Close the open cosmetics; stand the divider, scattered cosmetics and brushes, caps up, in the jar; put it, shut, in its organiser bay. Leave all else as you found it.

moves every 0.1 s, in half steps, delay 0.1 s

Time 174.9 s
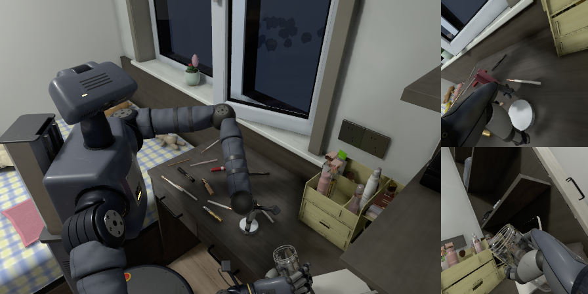C534 R556683376568514572568449447036t515522625i521581627m504563625r488576621l472582609e465668293 L529708438500600500477500403084t515503625i524404626m506403625r490460564l478460558e504623480

Rr500504501 L499456502
L500468500l500501501
hold
Rr500497499 L500496500
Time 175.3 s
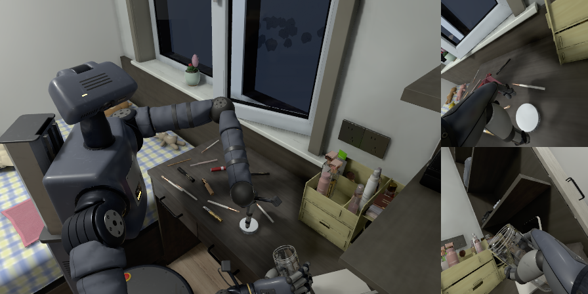C534 R556683376568514572568449447036t515521625i521581627m504563625r488578622l472582609e465668293 L529699438500600500477500403084t515503625i524404626m506403625r490460566l479461559e503618482

Rr500495499
hold
Ri500490500r500503500 Li500499500m500501500
Lt500502500i498497500m499511499
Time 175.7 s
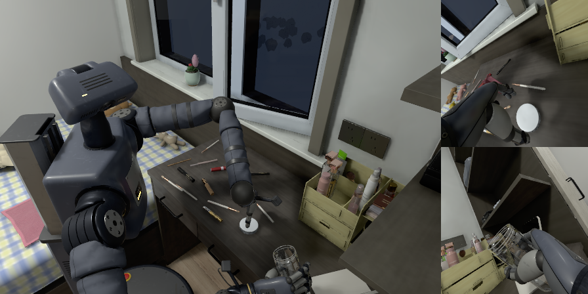C534 R556683376568514572568449447036t515521625i521581627m504563625r488574621l472582609e465668293 L529699438500600500477500403084t515503625i524404626m506403625r490460566l478461559e503618482

Lt500505499i495494499m499536486
Rr500497500 Lt500508499i493493499m499549462
Rr500493499 Lt500507499i494494499m501536455
Rr500496500 Li498497499m501515470
